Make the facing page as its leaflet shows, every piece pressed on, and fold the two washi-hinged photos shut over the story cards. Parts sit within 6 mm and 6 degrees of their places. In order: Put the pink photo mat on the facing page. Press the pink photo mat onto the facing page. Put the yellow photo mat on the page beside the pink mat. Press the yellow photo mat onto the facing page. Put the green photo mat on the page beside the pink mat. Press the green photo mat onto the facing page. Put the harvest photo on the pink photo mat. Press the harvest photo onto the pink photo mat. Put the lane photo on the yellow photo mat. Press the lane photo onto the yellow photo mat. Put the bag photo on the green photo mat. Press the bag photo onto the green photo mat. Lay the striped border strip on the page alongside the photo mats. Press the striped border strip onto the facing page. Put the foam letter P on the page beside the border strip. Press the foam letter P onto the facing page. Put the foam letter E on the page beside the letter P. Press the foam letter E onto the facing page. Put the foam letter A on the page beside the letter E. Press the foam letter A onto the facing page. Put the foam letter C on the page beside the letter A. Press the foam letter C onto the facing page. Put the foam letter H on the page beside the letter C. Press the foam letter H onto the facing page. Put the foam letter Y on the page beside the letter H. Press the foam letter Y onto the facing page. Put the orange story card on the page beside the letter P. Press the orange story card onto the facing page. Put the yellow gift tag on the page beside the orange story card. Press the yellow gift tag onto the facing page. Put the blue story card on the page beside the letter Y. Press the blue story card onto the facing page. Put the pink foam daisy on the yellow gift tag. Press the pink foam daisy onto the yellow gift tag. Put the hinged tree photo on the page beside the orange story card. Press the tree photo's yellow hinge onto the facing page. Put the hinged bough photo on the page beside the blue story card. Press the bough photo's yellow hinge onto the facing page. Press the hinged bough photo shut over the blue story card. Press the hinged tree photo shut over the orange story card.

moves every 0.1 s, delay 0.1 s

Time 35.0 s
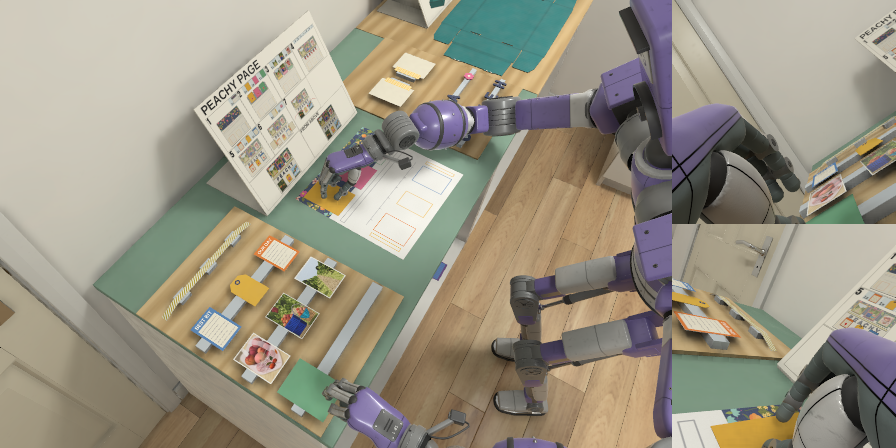C555 R498732431465589472410459483008t515531624i515563626m506544575r490540566e604712478 L503718307440571537560571463020t515470624i524436626m506436625r490460566e615681272

Rt499498501
L499501500
Rt499497501
L499501501
Rt499496501
hold
L499500500
Rt499495501 L498506500503500499500
L497518500507500497500
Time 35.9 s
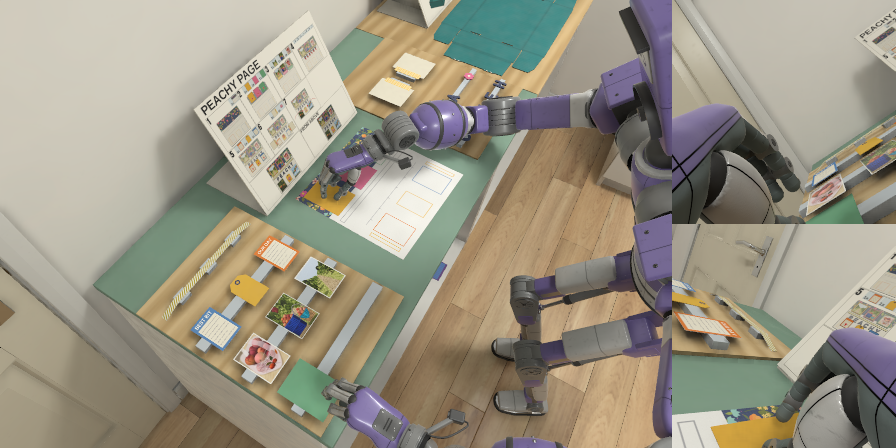C555 R498731431465589472410459483008t515531624i515563626m506544575r490540566e604712478 L502718307440571537560571463020t515470624i524436626m506436625r490460566e615681272

R500501500 L497525500509500495500
R500495500 L497525499509500495500
R504493497t499495501 L497517499507499497500
R512495491t500498500 L497511501
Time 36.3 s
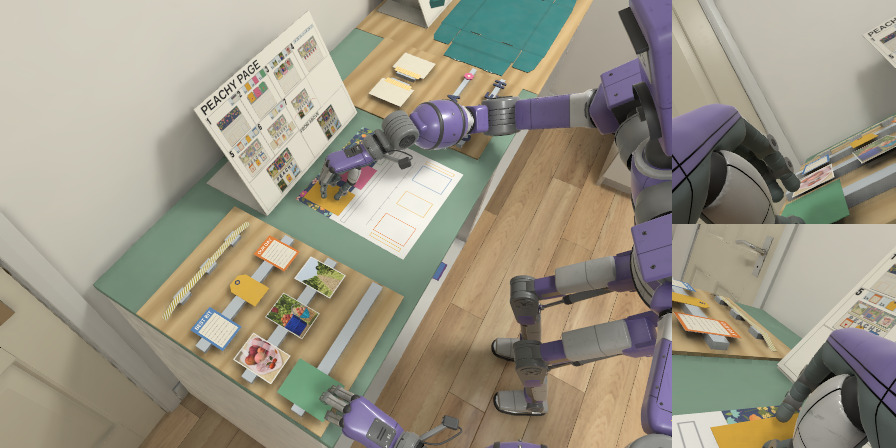C555 R498731431465589472410460483010t515528625i515563626m506544575r490540566e604711478 L501726308444569545564571471020t515470624i524436626m506436625r490460566e612686274

R514502490t500502500 L497506502501500500500
R508508495t501503499 L497502502
R502509499 L496500503
R500506500 L496500502
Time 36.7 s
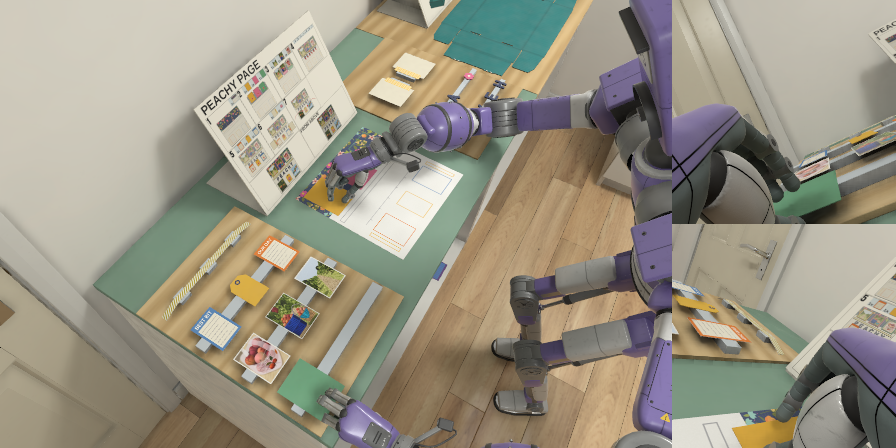C555 R502730428465589472410459483011t515527625i515563626m506544575r490540566e606714479 L500729308444568547565571474020t515470624i524436626m506436625r490460566e610689276

R499499500 L496499502498500500500t500498500i500501500
R499491500t499498501 L495499503496500501500t500495499i499503499m500502499r500500499
R502485506 L496498505494500503500r500500497
R508486517 L498499504492500504500t500496500i500505500m500504500r500500501
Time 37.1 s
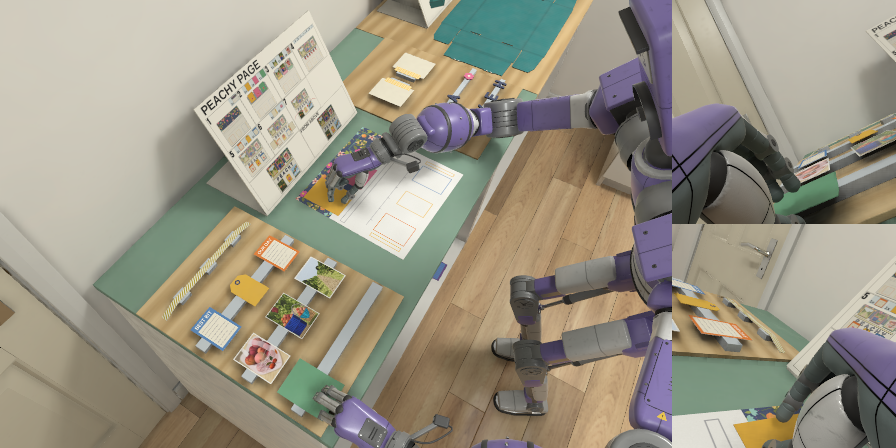C555 R502730428465589472410459483009t515529624i515563626m506544575r490540566e606713479 L498729309444569545565571472017t515469624i524437625m506436625r490460565e609689276

R514489530 L499499504492500504500i501503501m500503501
R519492541e523489532 L498500503494500503500t500498501i500503501m500503501
R521493547 L498500502t500496500i500505500m500504500
R522493549 L499499501499500501500t500495500i500506500m500505500
